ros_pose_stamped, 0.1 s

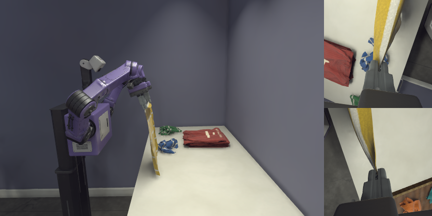R 408 -177 1230, 30 0 -95, 95 -1 30, 2. L 408 92 1211, 30 0 -95, -95 1 -30, 2. Base. Camera 528 -1280 1456, -2 98 -21, 100 2 -3
right_pose: {position: {x: 0.4080, y: -0.1768, z: 1.2300}, orientation: {x: 0.701, y: 0.697, z: 0.108, w: 0.106}}
right_gripper: {position: 0.0017}
left_pose: {position: {x: 0.4080, y: 0.0916, z: 1.2105}, orientation: {x: -0.696, y: 0.702, z: -0.107, w: 0.108}}
left_gripper: {position: 0.0025}
base: {forward: 0.0000, left: 0.0000, turn_left: 0.000}

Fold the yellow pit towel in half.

right_pose: {position: {x: 0.3675, y: -0.1757, z: 1.2240}, orientation: {x: 0.704, y: 0.700, z: 0.086, w: 0.088}}
right_gripper: {position: 0.0000}
left_pose: {position: {x: 0.3689, y: 0.0911, z: 1.2041}, orientation: {x: -0.699, y: 0.704, z: -0.088, w: 0.090}}
left_gripper: {position: 0.0021}
base: {forward: 0.0001, left: 0.0000, turn_left: 0.000}
